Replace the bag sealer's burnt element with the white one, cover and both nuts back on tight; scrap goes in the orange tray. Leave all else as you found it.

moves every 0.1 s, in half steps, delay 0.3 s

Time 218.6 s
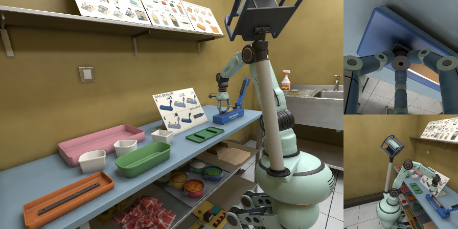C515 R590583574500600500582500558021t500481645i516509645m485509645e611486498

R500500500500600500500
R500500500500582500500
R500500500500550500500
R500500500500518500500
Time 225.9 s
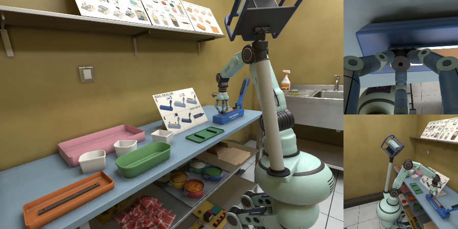C515 R590584574500600500600500500021t500482646i516510645m484510645e611486498

hold
hold
hold
hold
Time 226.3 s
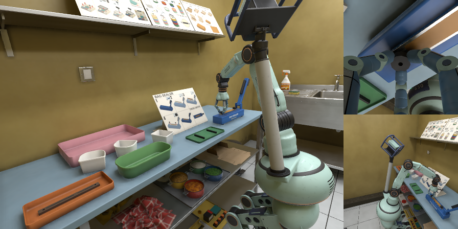C515 R590584574500600500588500452021t500482646i516509645m485510645e611486498

hold
hold
R500496500t500515493i482491490m514486490
R500496500500502500500
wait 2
R500496502500522500500
R500496500500544500500m513485491
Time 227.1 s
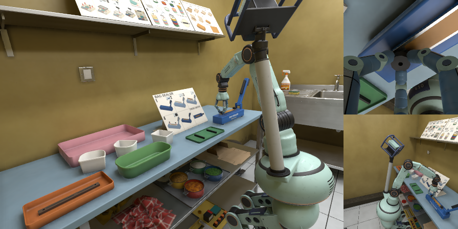C515 R590584574500600500588500452021t500481646i516509646m485510645e611486498

R500496500500552500500
R500496500500552500500
R500496502500532498500t500514493i483492491
R500498502500512498500
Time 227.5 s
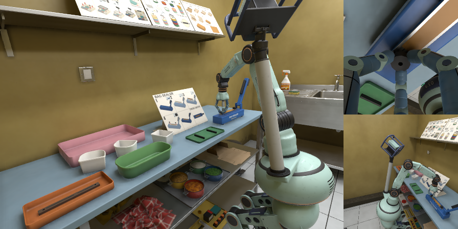C515 R590583574500600500576500435021t500481646i516509646m485510645e611486498

hold
hold
R500496502500520500500i483494491m512484491
R500496502500538500500
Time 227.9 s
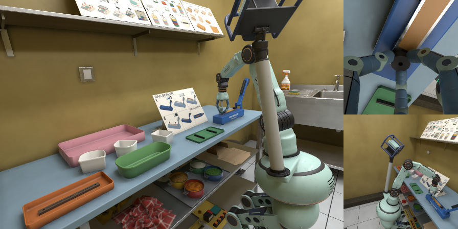C515 R590584574500600500562500422021t500481646i517508646m485510645e611486498

R500498502500528500500
hold
hold
R500496500500498500500t500510495i486496493m509487493
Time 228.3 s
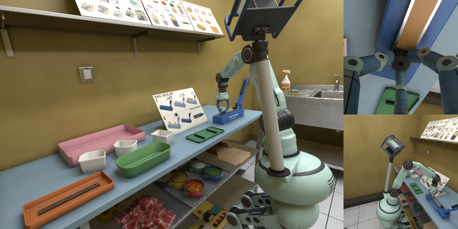C515 R590583574500600500549500413021t500481646i517508646m484510646e611486498

R500496500500490500500t500504498i495498498m503495498
R500498502500462500500t500499500i501500500m499501500
R500498502500434500500t500497500i503501500m497502500
R500498500500410500500t500496500i503501500m497502500
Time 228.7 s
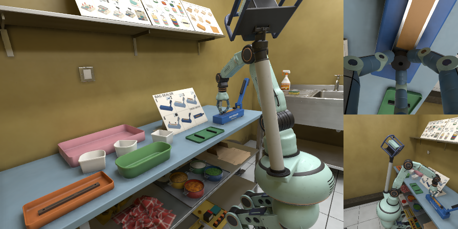C515 R590583574500600500549500413022t500481646i517509646m484510646e611486498

R500500498500400500500
R500500498500404500500t500498500m498501500
R500500500500418502500t500498500i501502500m498501500
R500500500500452502500i501502500m498500500
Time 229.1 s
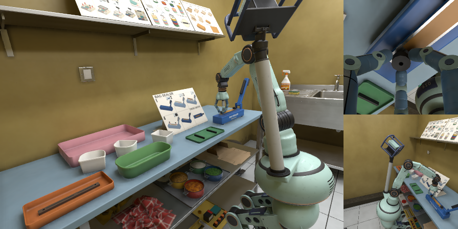C515 R590583574500600500587500450029t500478646i520510646m481512646e611486498

R502500500500484500500m498500501
Rt500499501i501501501
R500500500
hold
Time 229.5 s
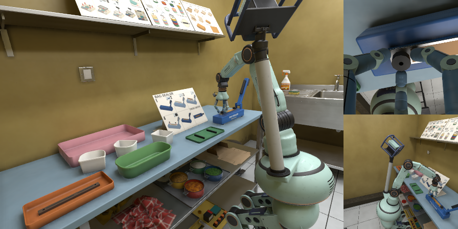C515 R590583574500600500600500496033t500475646i521512646m479513646e611486498

hold
R500502500
hold
R500502500
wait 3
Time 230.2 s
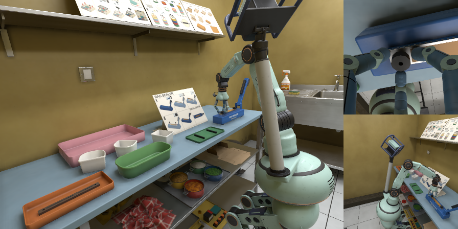C515 R590583574500600500600500497035t500475647i522513647m478513647e611486498

Rt500506500i495497500m505497500
R500500500500502500500
R500500500500504500500t500506500i495497500m505497500
R500500500500504500500t500504498i495497498m504498498
R500500500500506500500t500507497i491495496m508495496
R500500500500514500500i490494495m509495496
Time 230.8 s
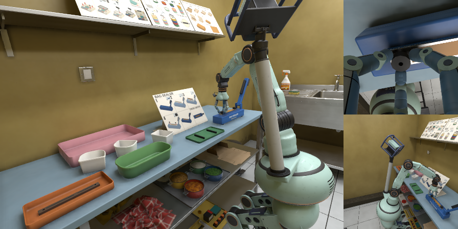C515 R590583574500600500600500496026t500480647i519511647m482511647e611486498

R500500500500536500500m508495496
R500498500500560500500
R500498500500572500500i491497496m506494497
R500498500500570500500t500507497i489499496m505491497
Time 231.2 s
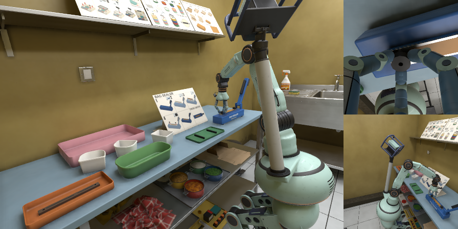C515 R590584574500600500599500486023t500481646i518509647m484510646e611486498

R500498500500544500500i487500495m504489496
R502500500500516500500t500509496i485501494m506489495
hold
hold
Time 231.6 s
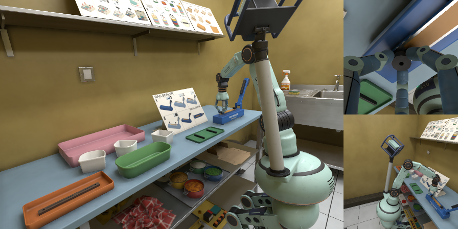C515 R590583574500600500581500442022t500481646i519506646m485511646e611486498

Rt500507497i489501496m506493496
Rt500502499i496500499m502497499
Rt500499500i501501500m499500500
R500498498t500497500i503502500m497501500
R500488500t500495500i504503500m496502500
R500474500t500492500i506506500m493503500
R504452502500496500500t500494500i504506500
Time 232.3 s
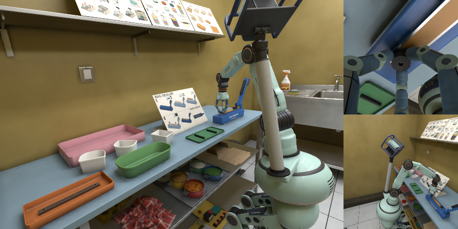C515 R590583574500600500579500439025t500479647i519506646m484511646e611486498

R511436511500492500500t500497500
R536438530500488500500
R559446552500486500500
R574466565500484500500
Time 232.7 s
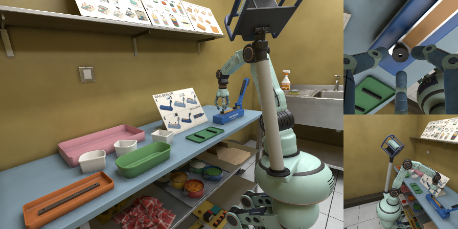C515 R591576574500600500581500441039t500472647i524512646m477514646e612486496

R580482569500484498500
R586490569500486498500
R582498567500486500500
R570520559500484500500
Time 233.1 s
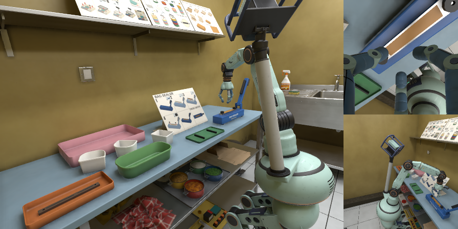C515 R604566586499600500587501450040t500472647i525513646m476514646e613487500

R551540543502486498500
R529542524502490498500
R509532509500494498500
R502516502
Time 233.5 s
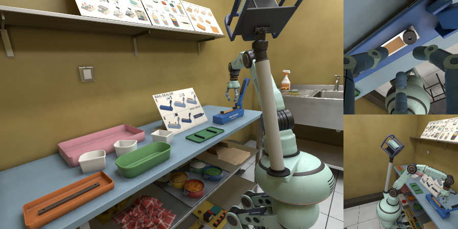C515 R620568599499600499592500460040t500472647i525513646m476514646e617492513

hold
R500500498502500500500
hold
hold
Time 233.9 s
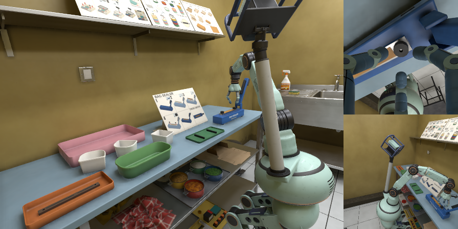C515 R622573602500600499593500464040t500472647i525513646m476514646e619495517

R500512500
R500526500
R500536500
R500538500
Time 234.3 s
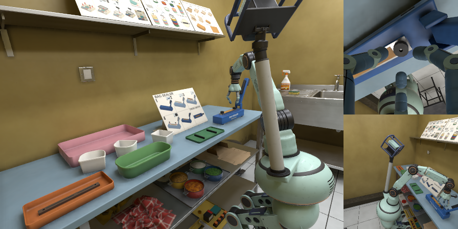C515 R622573601500600500593500464040t500472647i525513646m476514646e618494517

R500532500
R500522500
R500512500
hold
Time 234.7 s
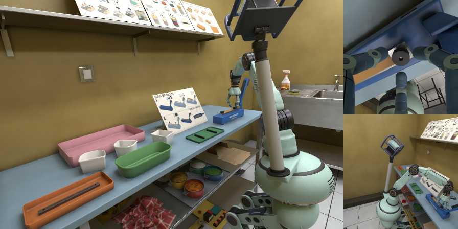C515 R622581601500600500593500464040t500472647i525513646m476514646e618495518

hold
hold
Rt500511500i490495501m509494501
Rt500507497i491496497m508495497
Rt500504500i497499500m502498500
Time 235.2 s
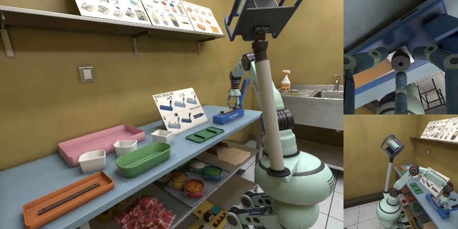C515 R622583601500600500593500464040t500472647i525513646m476514646e618496519

Rt500501500i497499499m502498499
Rt500511497i487493495m514492494
Rt500520491i476486486m525486486
Rt500520489i475485483m526485483
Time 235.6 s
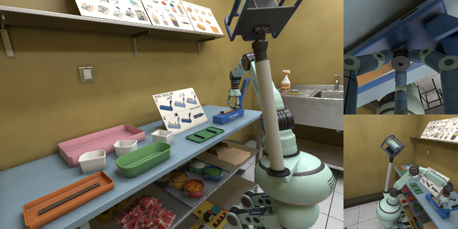C515 R622583601500600500593500464027t500479646i518510646m481511646e618496519

Rt500517491i478487486m523487486
Rt500516492i479488487m521489487
Rt500515493i480488488m521489488
Rm520490488
Rt500514493i481489489m520490489
hold
R500500500500502500500i482489489m519491489
R500500500500514500500t500513493
R500500500500532500500
R500500500500544500500
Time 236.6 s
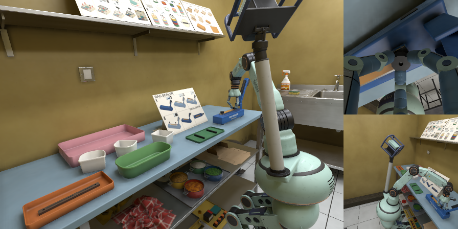C515 R622583601500600500593500464021t500482646i516509645m483509645e618496519

R500498500500548500500t500515493i479490488m519488489
R502498502500540500500t500519490i474490484m521485486
Rt500521488i470490481m522482483
Rt500522488i469490481m523479482
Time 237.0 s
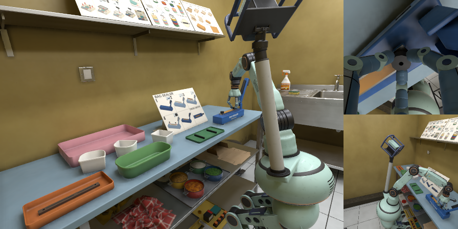C515 R622583601500600500584500445021t500481645i518507645m486511645e618496519

Rt500521489i470492482m522479482
hold
Rt500511495i484495492m512489492
Rt500500499i500499500m501500500
Rt500498500i502501500m499501500
Rt500496500i503502500m497502500
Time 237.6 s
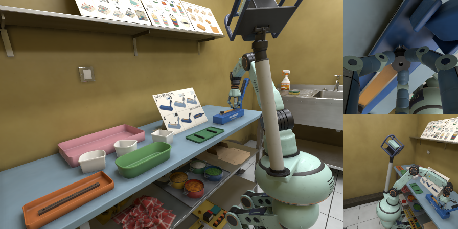C515 R622583601500600500573500432021t500482645i517505645m486512645e618496519

R500494500t500490500i509507500m490504500
R500482500t500476501i519515501m476510500
R493466490t500471501i525518501m472512501
R482454475500498500500i525519501
R472450466506490502500i520515499m489505500
